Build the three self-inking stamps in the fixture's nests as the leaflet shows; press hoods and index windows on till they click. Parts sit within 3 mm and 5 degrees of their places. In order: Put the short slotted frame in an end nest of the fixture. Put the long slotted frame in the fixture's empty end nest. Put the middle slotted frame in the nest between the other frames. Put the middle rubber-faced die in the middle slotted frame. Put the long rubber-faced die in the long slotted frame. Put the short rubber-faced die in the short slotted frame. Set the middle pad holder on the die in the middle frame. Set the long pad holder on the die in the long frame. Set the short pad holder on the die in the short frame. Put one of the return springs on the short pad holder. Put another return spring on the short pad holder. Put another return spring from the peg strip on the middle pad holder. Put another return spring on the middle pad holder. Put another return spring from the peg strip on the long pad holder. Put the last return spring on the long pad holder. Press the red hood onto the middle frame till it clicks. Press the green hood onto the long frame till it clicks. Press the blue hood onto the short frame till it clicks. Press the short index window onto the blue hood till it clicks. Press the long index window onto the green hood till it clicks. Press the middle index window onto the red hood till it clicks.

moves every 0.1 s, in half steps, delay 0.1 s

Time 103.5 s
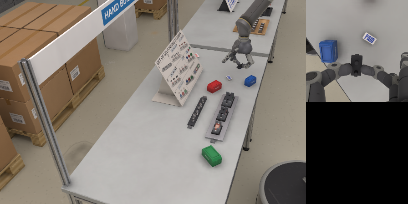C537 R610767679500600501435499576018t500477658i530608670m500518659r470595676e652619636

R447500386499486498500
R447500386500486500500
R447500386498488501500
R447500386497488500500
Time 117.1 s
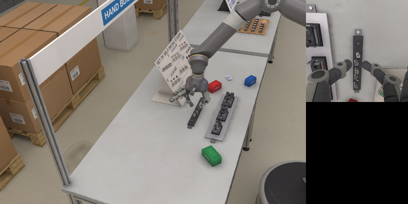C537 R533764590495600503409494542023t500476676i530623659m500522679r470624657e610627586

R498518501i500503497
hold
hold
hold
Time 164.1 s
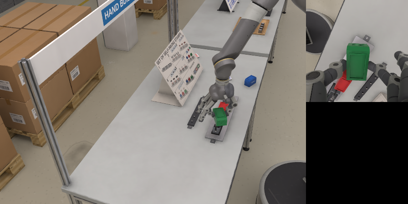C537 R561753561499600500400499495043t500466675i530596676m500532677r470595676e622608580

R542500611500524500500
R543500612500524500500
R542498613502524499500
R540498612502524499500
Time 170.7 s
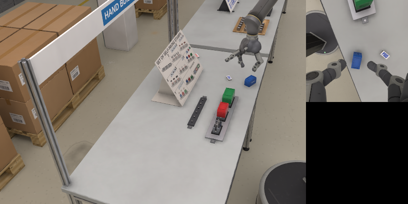C537 R617752657499600500428500569050t500462676i530624658m500535678r470625657e659600622

R522560523502512499500
R506540508502508499500
R503518500
R499504498501500502500
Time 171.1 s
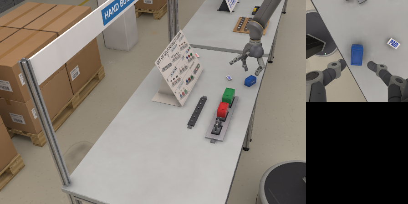C537 R623765664500600500435501576051t500462676i530625657m500536678r470625657e657609630

hold
hold
hold
hold
hold
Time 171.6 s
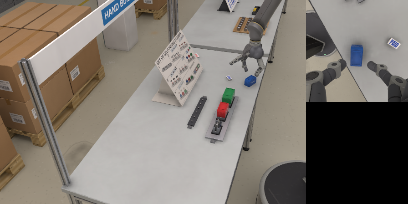C537 R623765664500600500435500576051t500462676i530625657m500536678r470625657e657609631

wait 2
R501518502
R504534502
R501540502
R500536500
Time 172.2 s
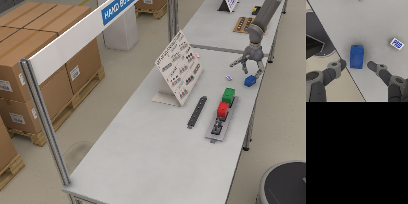C537 R624770664500600500435500576051t500462676i530625657m500536678r470625657e656612632

R500530500
R502524499t500504500m500496500
R502516499t500512500m500488500
R500508500t500512500m500488500
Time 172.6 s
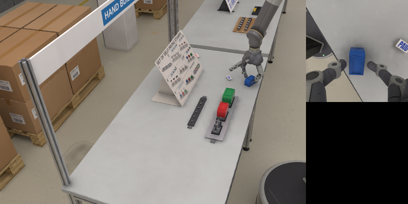C537 R624776664500600500435500576048t500463676i530625657m500534678r470625657e653617635

R500504500t500512500m500489500
R500502500t500507498i500498502m500489497r500498502
Rt500517494i500493506m500473489r500493506
Rt500526488m500459479
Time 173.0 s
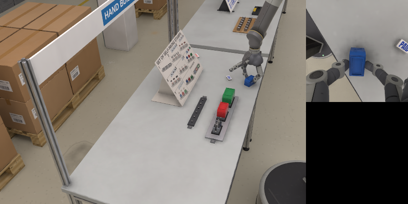C537 R624777664500600500435500576032t500471676i530624657m500527679r470624657e652618635

Rt500527488i500493506m500459479r500492506
Rt500528488i500492506m500457479r500492506
Ri500492506r500492506
R500498500i500492506r500492505
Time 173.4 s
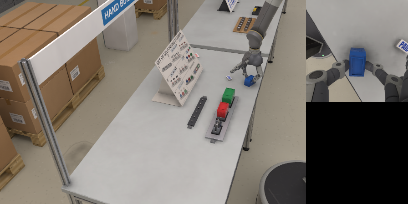C537 R624777664500600500435500576030t500473675i530615665m500526678r470614665e652618635

R500494500i500492505r500492505
R500480500r500492505
R499464496500498500500i500497502r500492505
R488438479500494500500i500496502r500492505
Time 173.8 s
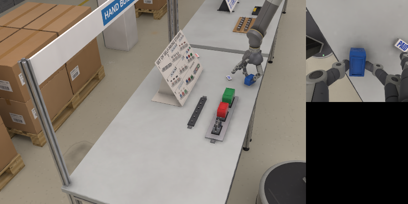C537 R624774664500600500435500576030t500473675i530606671m500526678r470605671e653616635

R473422458500490500500i500495503r500494503
R454426432500488500500i500497502
R439444408499486498500i500497501
R432462395499486498500r500497501
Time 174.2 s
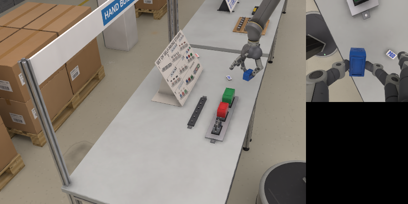C537 R616759653499600501430499571030t500473675i530603673m500526678r470598675e654604624

R429476392499488498500i500499500
R431484391499488498500i500497501r500497501
R429490392500486500500i500496502
R428496391500486500500
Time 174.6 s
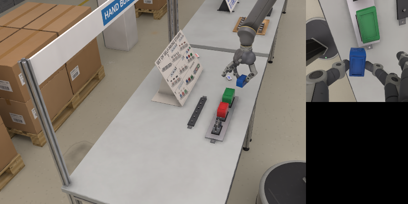C537 R601754629500600500423500564030t500473675i530599674m500526678r470595676e646599609

R428498391498486501500i500496502e459504451
R430500390498486501500e462508454
R431500391500486500500e461512449
R430500390500486500500
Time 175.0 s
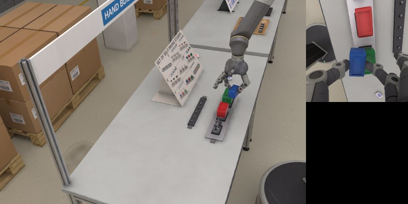C537 R585753604500600500416500555030t500473675i530595676m500526678r470594676e637599597

R427500389498486501500
R429500392498488501500
R431502394500488500500
R434506399500488500500
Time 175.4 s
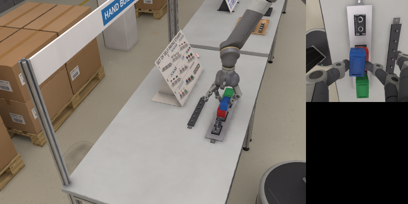C537 R570754580500600500411500546030t500473675i530595677m500526678r470594676e628603585

R443512409498488501500
R460518439500490503500
R479520471
R492514491498498501500
